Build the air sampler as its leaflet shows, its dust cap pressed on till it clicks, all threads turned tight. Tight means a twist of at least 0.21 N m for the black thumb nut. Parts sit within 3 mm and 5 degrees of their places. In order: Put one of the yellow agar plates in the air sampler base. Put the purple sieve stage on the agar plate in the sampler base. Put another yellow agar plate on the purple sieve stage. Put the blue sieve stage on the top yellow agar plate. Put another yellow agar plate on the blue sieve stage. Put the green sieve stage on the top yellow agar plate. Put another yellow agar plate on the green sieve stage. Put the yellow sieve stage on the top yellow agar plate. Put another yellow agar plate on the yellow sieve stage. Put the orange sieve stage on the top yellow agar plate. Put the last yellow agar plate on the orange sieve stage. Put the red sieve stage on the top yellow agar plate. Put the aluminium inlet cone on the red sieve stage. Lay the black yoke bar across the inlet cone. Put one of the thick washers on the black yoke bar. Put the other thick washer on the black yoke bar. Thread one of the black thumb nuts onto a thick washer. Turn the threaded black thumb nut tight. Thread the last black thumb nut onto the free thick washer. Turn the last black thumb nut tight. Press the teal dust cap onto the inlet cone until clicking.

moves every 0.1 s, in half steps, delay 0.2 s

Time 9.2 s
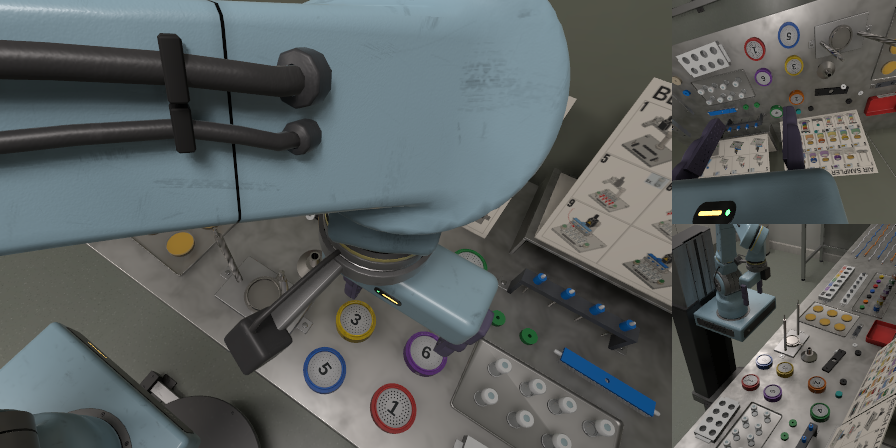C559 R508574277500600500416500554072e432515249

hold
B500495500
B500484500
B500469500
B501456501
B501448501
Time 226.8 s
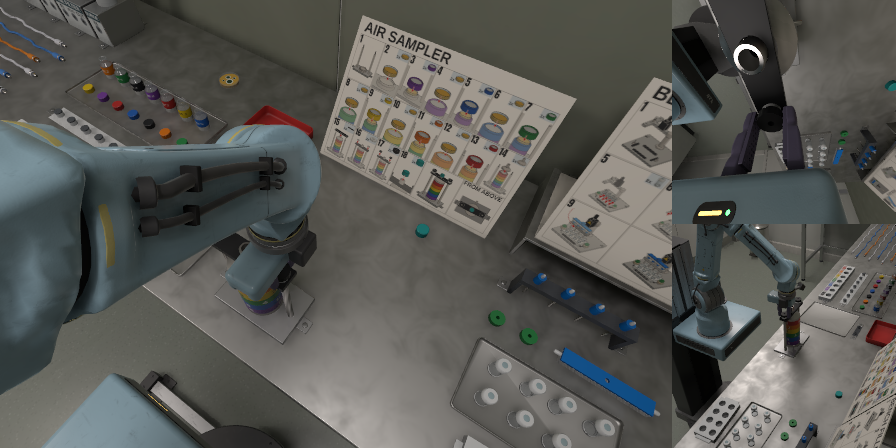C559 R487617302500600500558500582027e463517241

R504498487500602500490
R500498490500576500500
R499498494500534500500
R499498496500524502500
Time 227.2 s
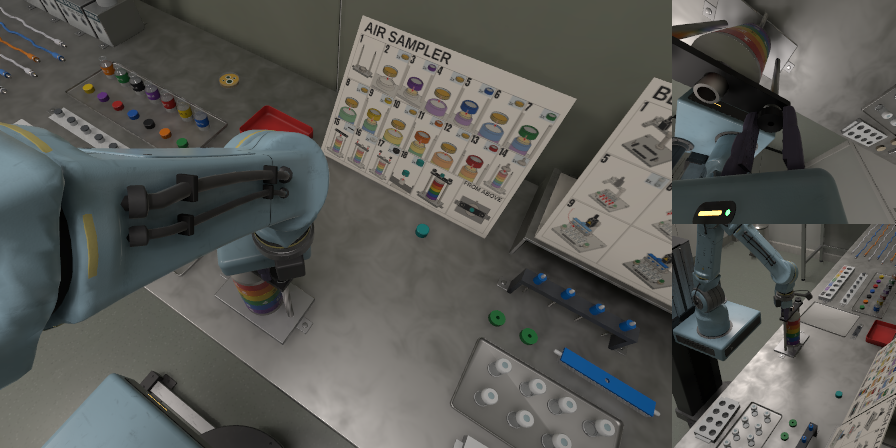C559 R489617301500600500597500525028e461516241

R499498494500542502500
R497498492500556500500
R497498492500558500500
R497498494500544500500
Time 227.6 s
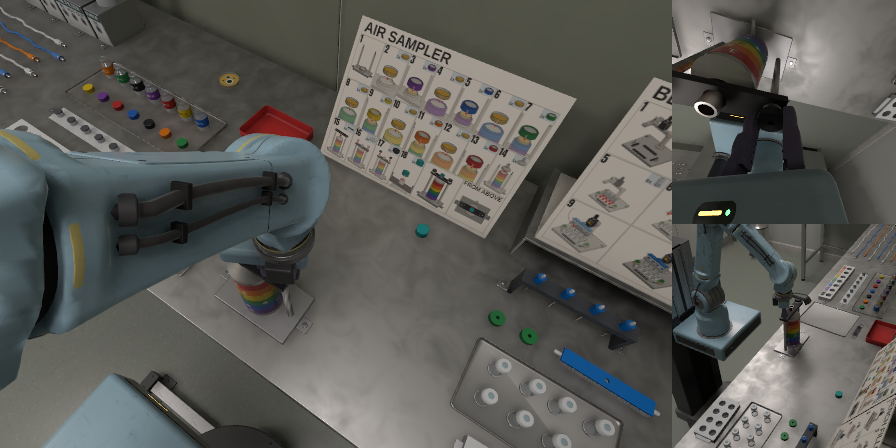C559 R489617299500600500600500492027e460516241

R498500498500520500500
hold
hold
hold
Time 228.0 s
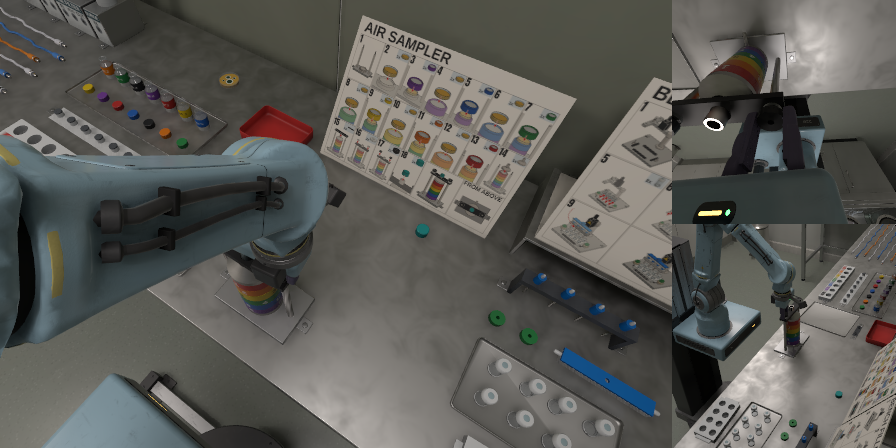C559 R488617298500600500591500458027e459516240

R502500498500502500515
R504500497500496500500e507500495
R505500503500470500500
R505500507500442500500
R500500510500428500500
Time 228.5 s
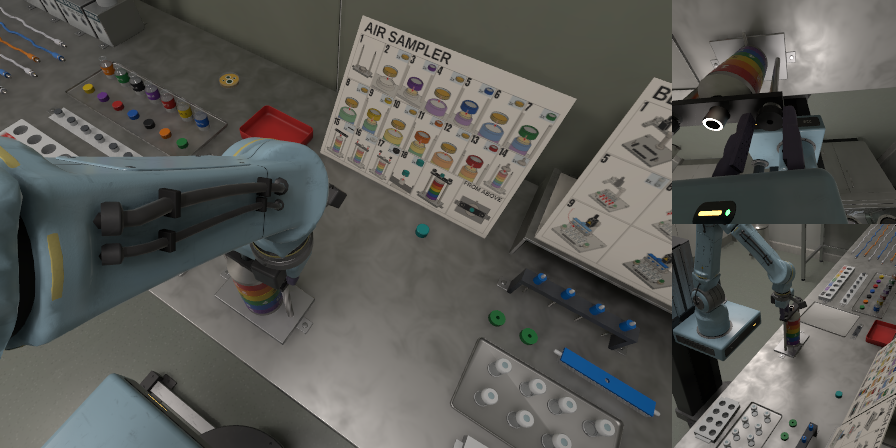C559 R488617298500600500591500459040e459516240

R495500509500432500479
R497500507500458500500
hold
hold
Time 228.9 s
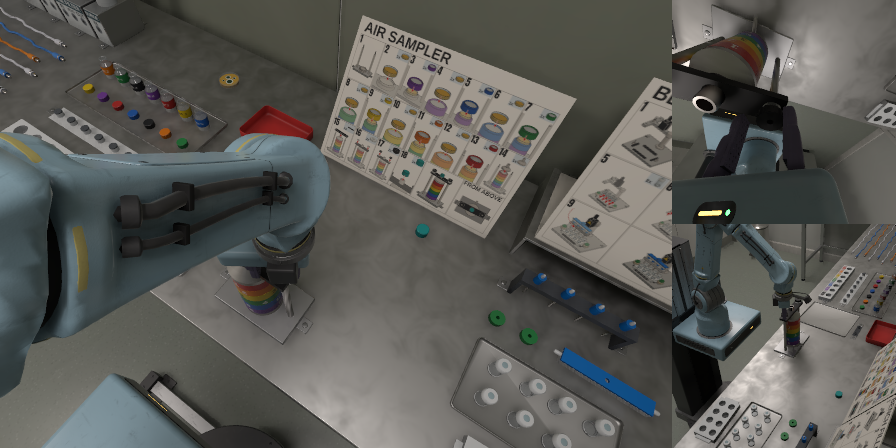C559 R489616300500600500600500505041e461516240

hold
hold
R498500500500502500500
R500500500500512500490
R500500498500524500500
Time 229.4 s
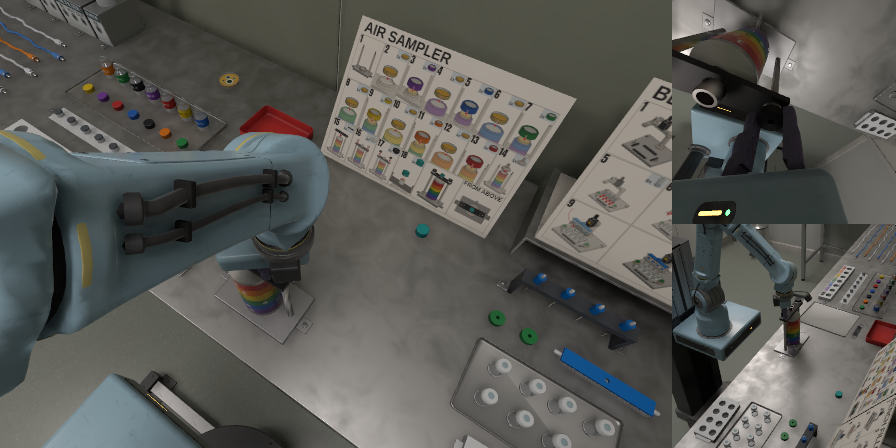C559 R489616300500600500599500512027e461516240

R499500496500530500500
R499500496500528500500
R500500498500518500500
hold
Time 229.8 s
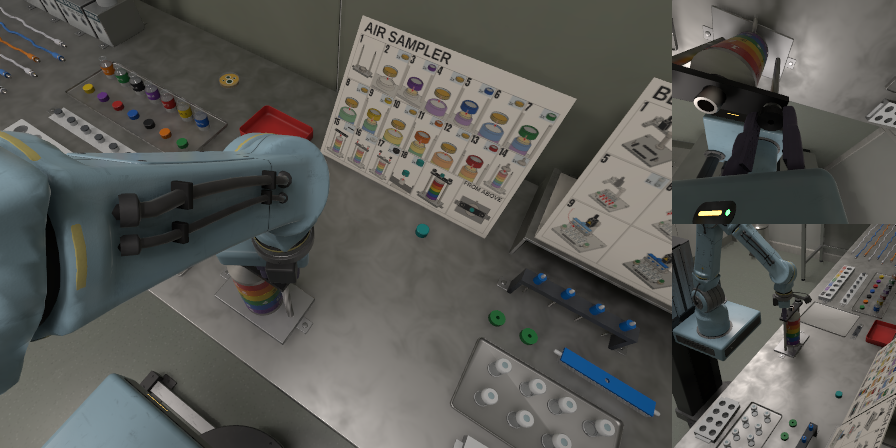C559 R489616299500600500600500496027e460516240

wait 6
R500502498
hold
R500502498500502500500
hold
R500500500500500500500
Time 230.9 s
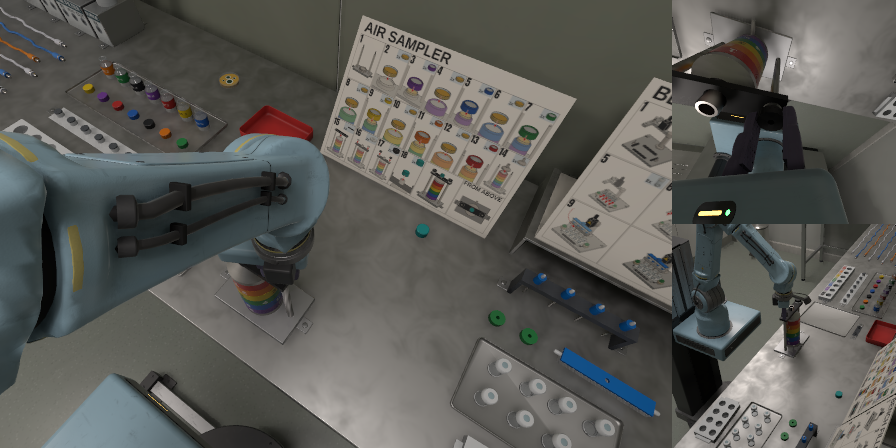C559 R489616299500600500600500491026e460516240

hold
hold
hold
R500500500500500500510
R500500500500500500509
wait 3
R500498500
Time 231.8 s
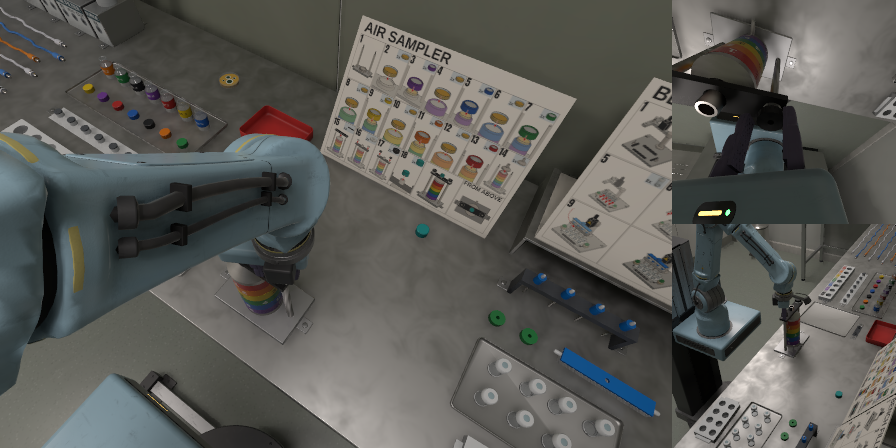C559 R489616299500600500600500491036e460516240

R502494500500502500500
R504482499
R507468503500500500500
R530468522500492500500
R558480543500482500500
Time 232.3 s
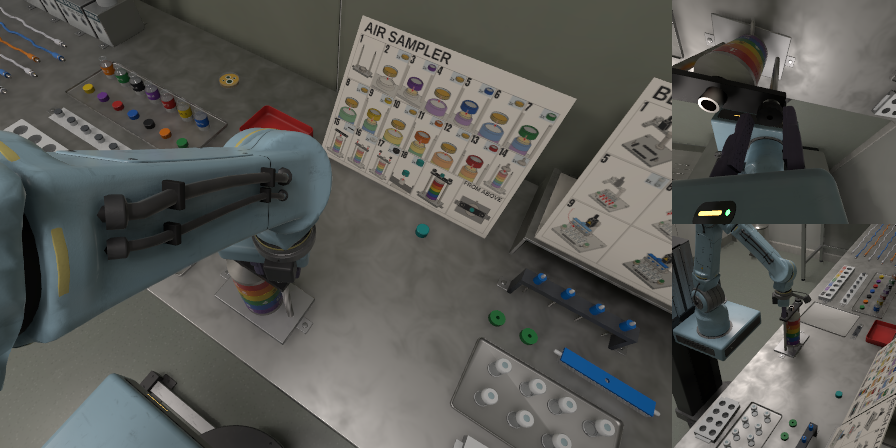C559 R489614299500600500600500490036e460516239

R576506559500478500500
R579530560500478500503
R578544558500478500500
R576550559500478500500
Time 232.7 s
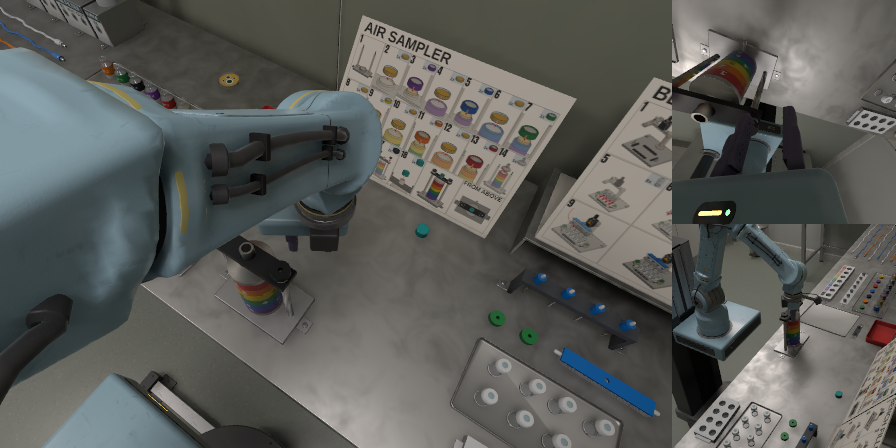C559 R502612309500600500600500503036e466518245

R574554557500478498500
R576556559500478498500e574558555
R576556559502476500500
R576556557502478500500
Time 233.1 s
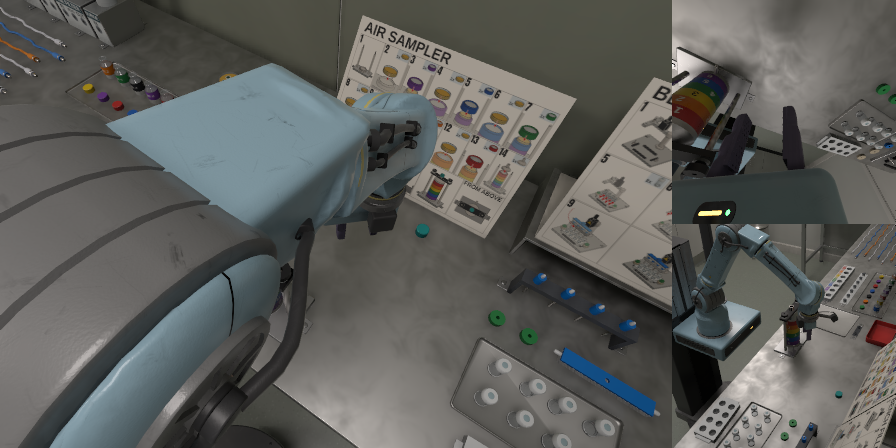C559 R519623321500600499598500520039e482529259

R572554557500478498500
R572554557500478498500
R572558557502478500500
R570560556502478500500
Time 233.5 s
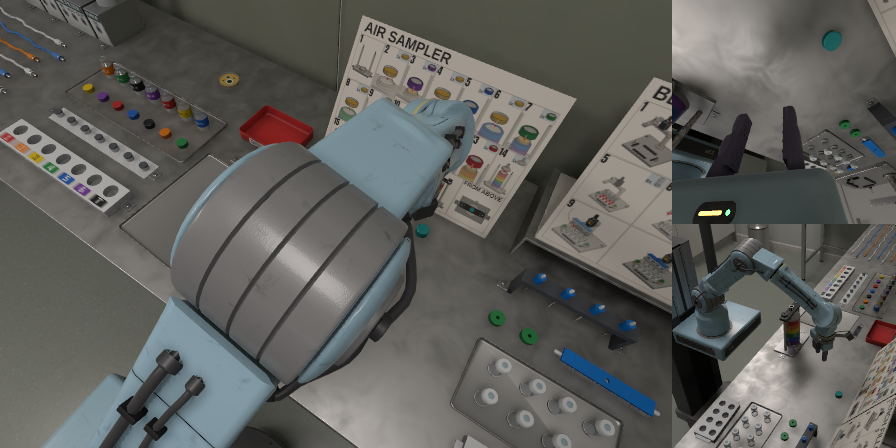C559 R536635334500600499593500536039e497544270

R565568552500480498500
R554576544500484498500
R533570529502490500500
R514552512502496500500e518544509
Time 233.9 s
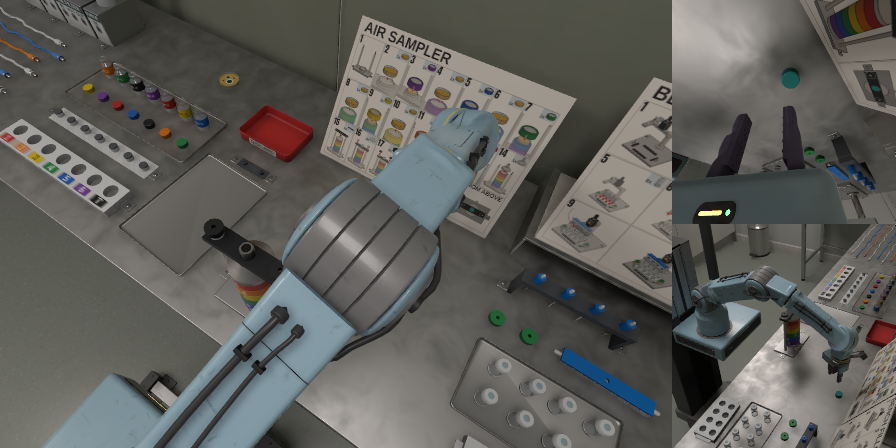C559 R551649345500600499587501550039e507564281

R505528503e510520500
hold
hold
hold
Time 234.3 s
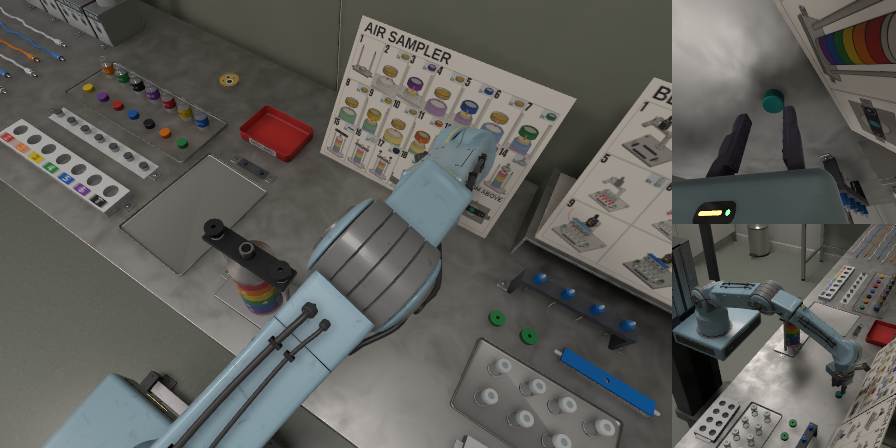C559 R554659348500600500585500553039e512576285

hold
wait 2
R500514500
R502526502
R502530502
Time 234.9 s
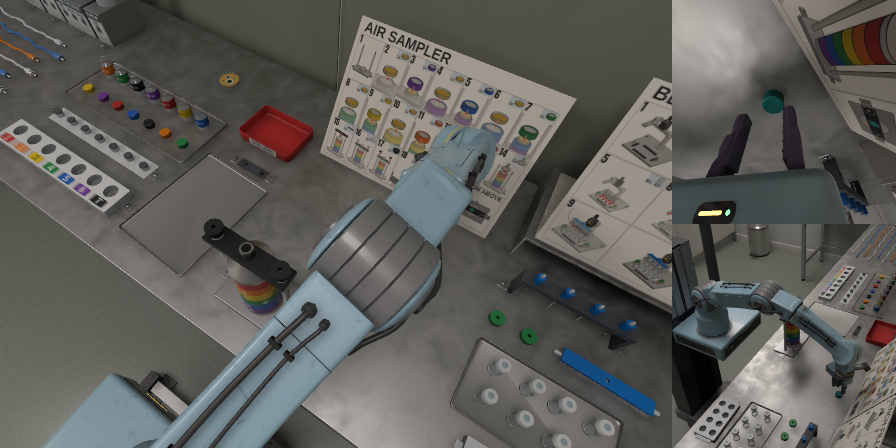C559 R554658348500600500585500553039e512576285

R500526500500500500481
R498516498
hold
hold
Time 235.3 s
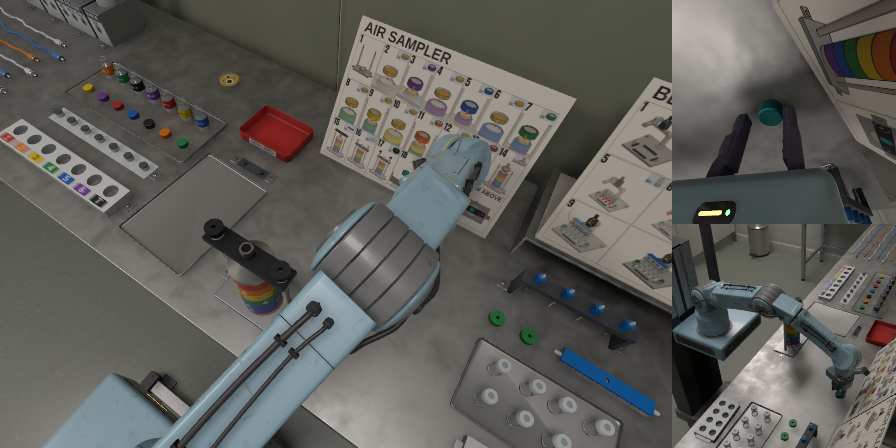C559 R554664348500600500585500553038e513579286

hold
hold
hold
R498500500500498500490
hold
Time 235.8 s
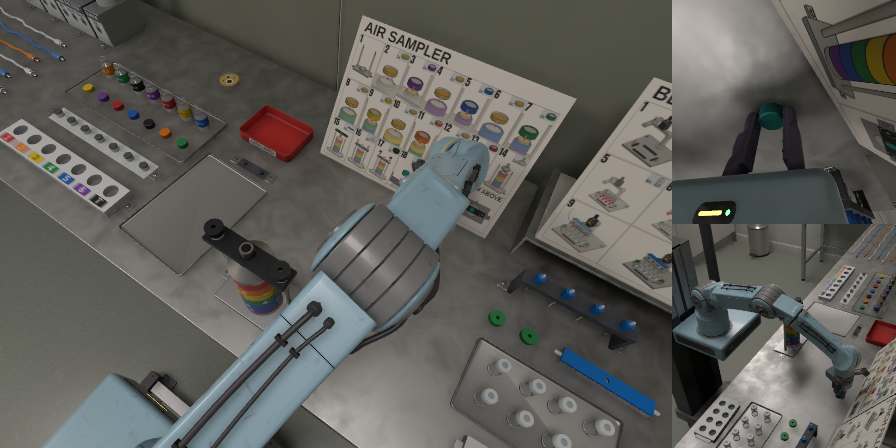C559 R554665348500600500585500553026e513579286

R500500500
hold
R500490498
R500472498
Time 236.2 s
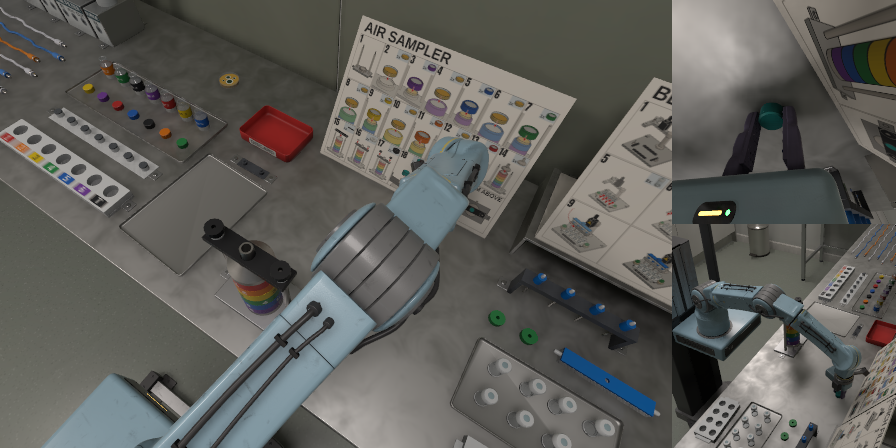C559 R554665348500600500585500553026e513579286

R489450494
R467430485
R447422474
R432426466e463406459
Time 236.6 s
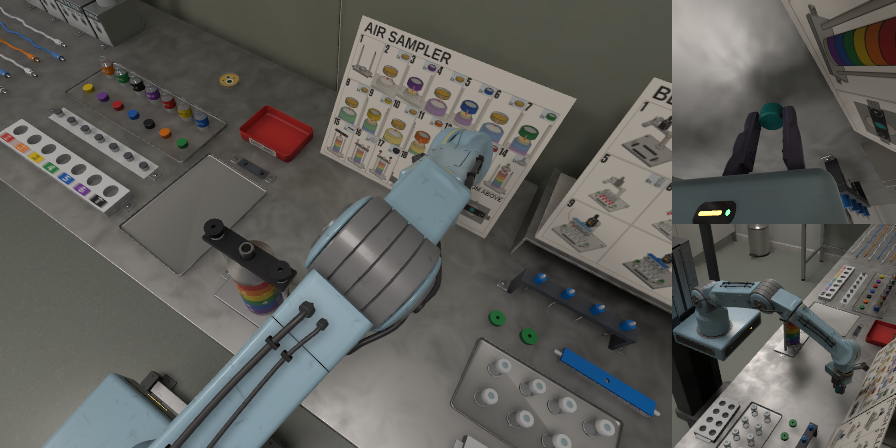C559 R552657347500600500585500553026e511575285

R425436463e461412458
R421440460e455416457
R416440459e449420458
R416442459e446426456
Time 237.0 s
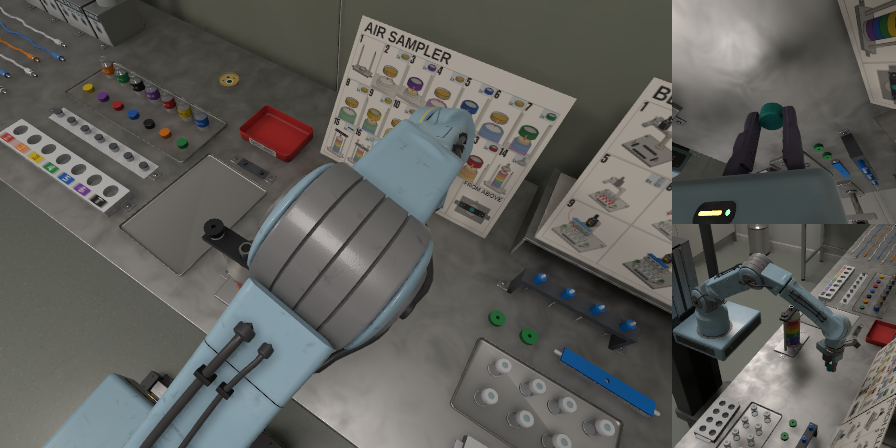C559 R537641340500600500585500553026e503555277

R416442459
R416442459
R416442459
R419444460
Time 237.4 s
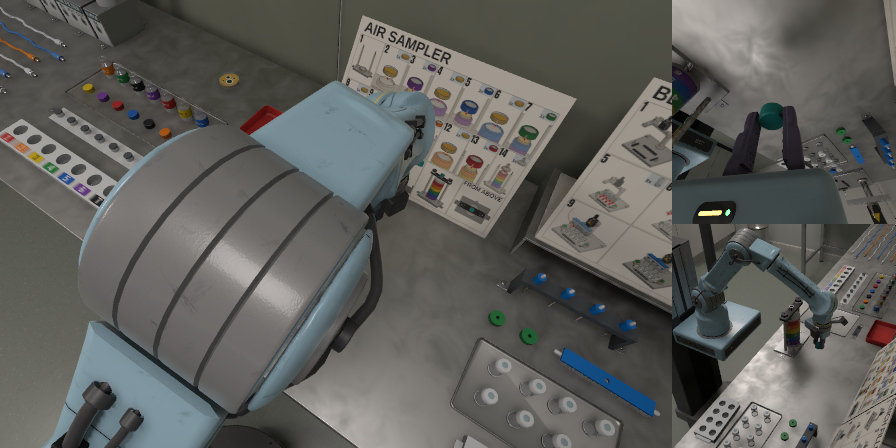C559 R518628330500600500585500553026e491538267

R417442461
R417442461
R416442459
R418444458
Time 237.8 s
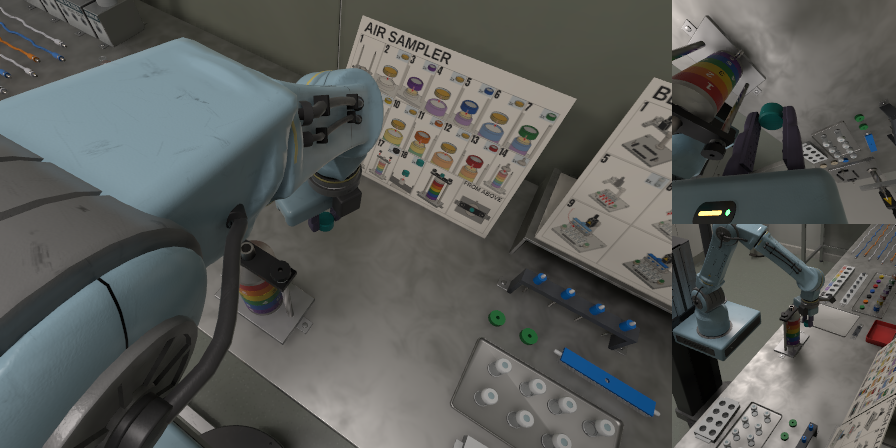C559 R503617323500600500584500553026e477525256

R414454459
R414472459
R436496470
R465522485
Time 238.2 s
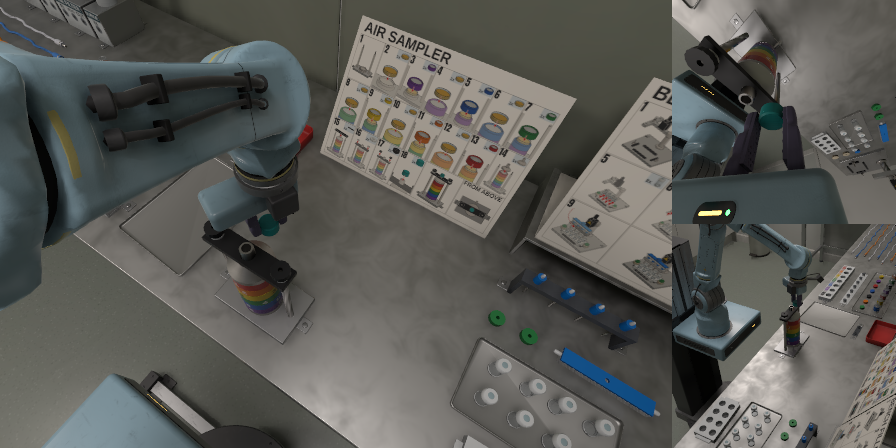C559 R482605313500600500584500554026e462517244

R491530497
hold
hold
R500500500500502500500
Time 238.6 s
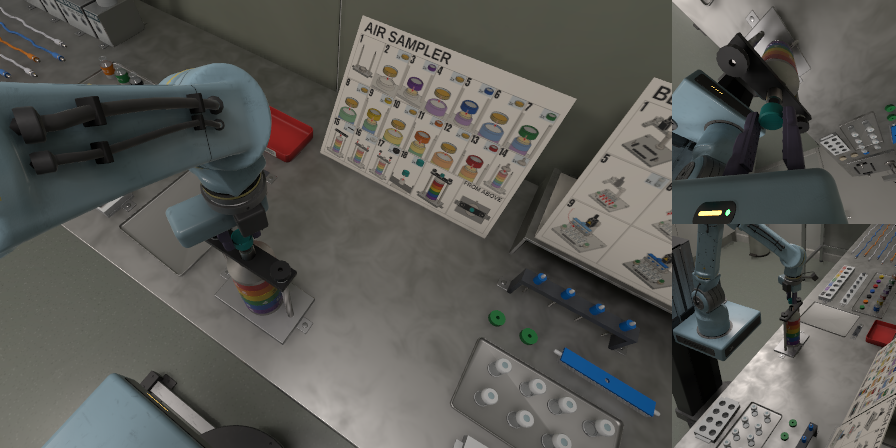C559 R475608310500600500585500553026e457516241

hold
hold
hold
hold
R500514502
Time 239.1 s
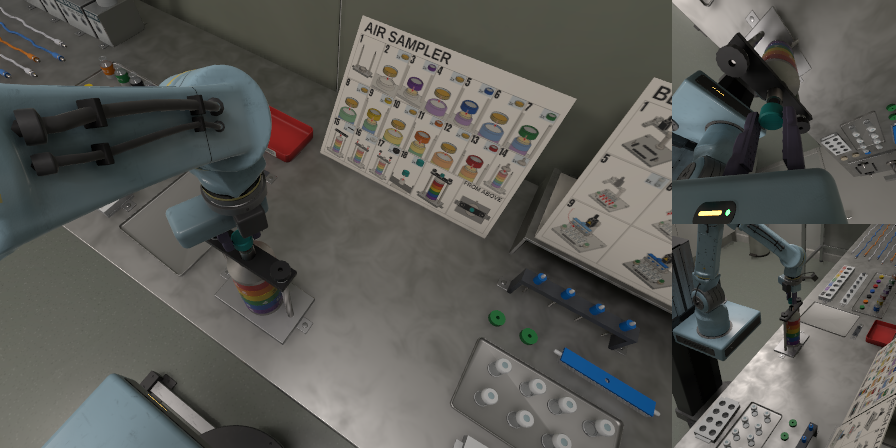C559 R475608309500600500585500553026e458516241

R502526502
R502528500
R500520498
R498516500
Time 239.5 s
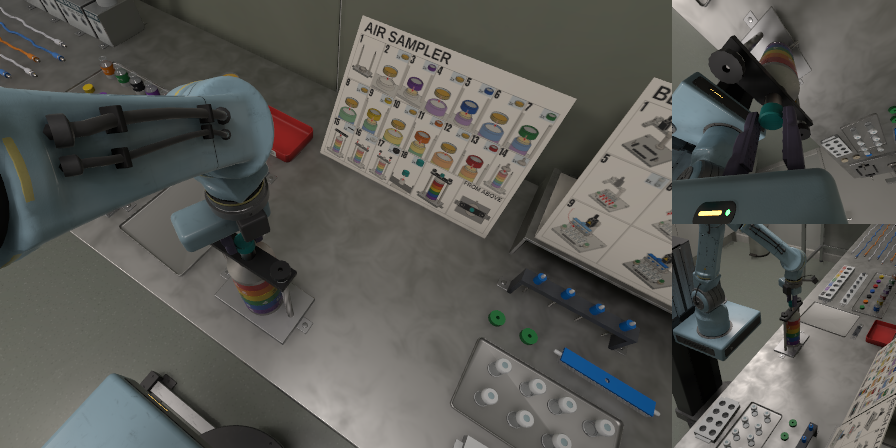C559 R475612310500600500585500553026e459516243

R500516502
R502516500
R500512498
R500512500
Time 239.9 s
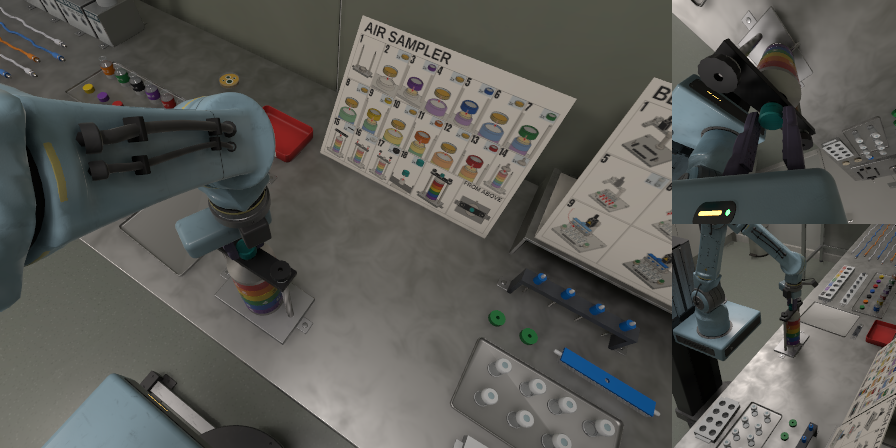C559 R475616310500600500585500553026e460517245

Re511502502
hold
hold
R500502500
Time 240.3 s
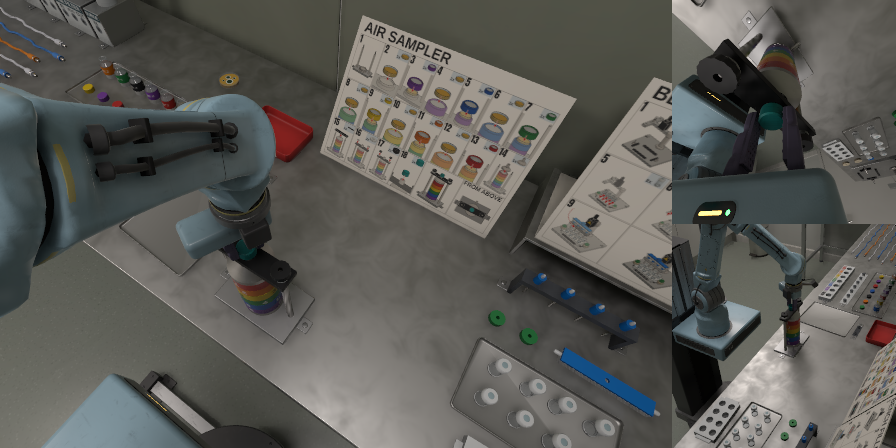C559 R475616310500600500585500553026e461517245

R500496500
hold
R500496498
hold
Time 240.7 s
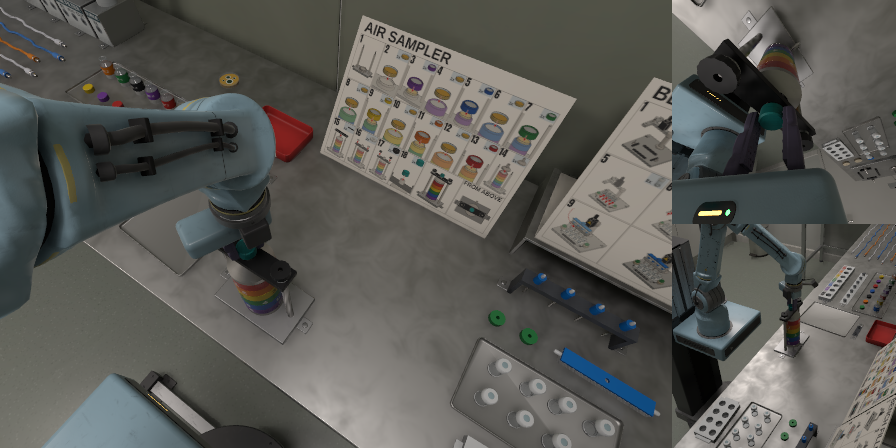C559 R475616310500600500585500553026e461517244

hold
hold
R500500500
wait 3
R500500500500500500510
R500500500500500500508
hold
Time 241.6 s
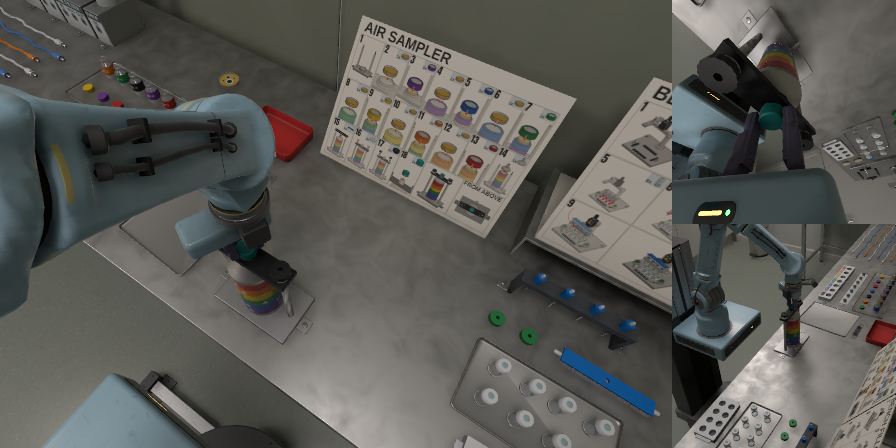C559 R475616310500600500585500553026e461517244

hold
R500498500
R502494502
R504486501
R502474500
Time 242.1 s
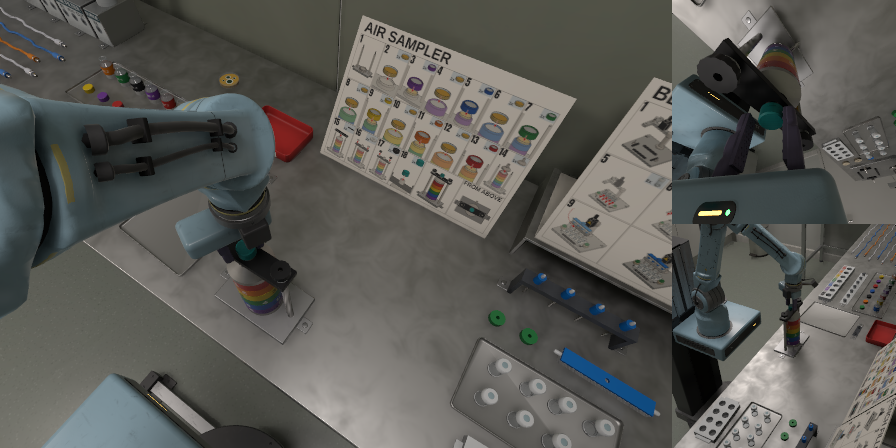C559 R475616310500600500585500553034e461517244

R503456504
R506434513
R516424526
R529430544
